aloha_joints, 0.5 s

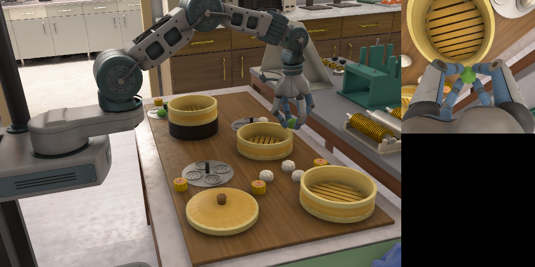R joints -3 -2 52 65 1 60 5, 739 54 823, 6 0 -100, 100 0 6, 32, tips 0 -25 157, 25 0 157, 0 26 157, -26 0 157. Torso joints 538. Base. Camera 215 -960 1306, 20 89 -42, 97 -24 -5
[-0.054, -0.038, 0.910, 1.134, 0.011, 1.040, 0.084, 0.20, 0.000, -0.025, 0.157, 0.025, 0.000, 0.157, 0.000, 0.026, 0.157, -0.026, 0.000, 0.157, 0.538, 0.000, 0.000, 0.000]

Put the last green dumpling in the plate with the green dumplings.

[-0.176, -0.110, 0.666, 1.489, 0.023, 0.945, 0.269, 0.11, 0.000, -0.021, 0.155, 0.019, 0.000, 0.154, 0.000, 0.018, 0.154, -0.019, 0.000, 0.154, 0.538, 0.000, 0.000, 0.001]
